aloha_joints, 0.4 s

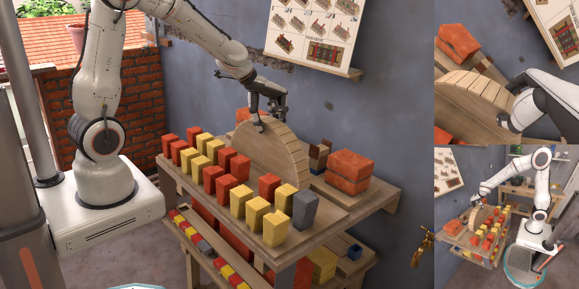R joints -3 10 117 -49 24 28, 646 -20 199, 0 -26 -97, 100 -1 0, 50, tips 21 32 176, 34 103 178, 9 103 177, -14 57 88, -30 57 79. Torso joints 538. Base. Camera -155 -823 709, 52 72 -46, 81 -58 -1
[-0.051, 0.176, 2.037, -0.848, 0.421, 0.487, 0.36, 0.021, 0.032, 0.176, 0.034, 0.103, 0.178, 0.009, 0.103, 0.177, -0.014, 0.057, 0.088, -0.030, 0.057, 0.079, 0.538, 0.000, 0.000, 0.000]

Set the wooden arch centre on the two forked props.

[-0.051, 0.134, 1.986, -0.733, 0.505, 0.317, 0.25, 0.025, 0.069, 0.165, 0.032, 0.082, 0.173, 0.008, 0.084, 0.171, -0.014, 0.058, 0.083, -0.030, 0.058, 0.075, 0.538, 0.000, 0.000, 0.000]
